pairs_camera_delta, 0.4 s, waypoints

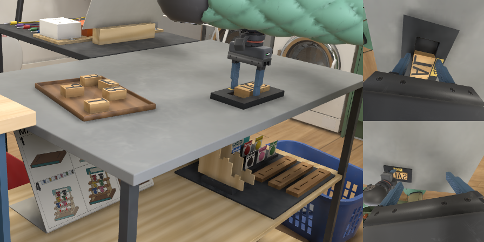R 223 -435 1461, -8 93 35, 36 -30 88, 110. L 175 -91 1342, -8 93 35, -74 -29 61, 64. Base. Camera 404, 8 -93 -35

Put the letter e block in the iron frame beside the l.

R: position x=+0 y=-1 z=+0 rotation rx=+0.1 ry=+0.0 rz=+0.0 | L: position x=-1 y=-9 z=-3 rotation rx=+0.1 ry=+0.0 rz=+0.0 | base forward=+0 left=+0 turn_left=+0.0
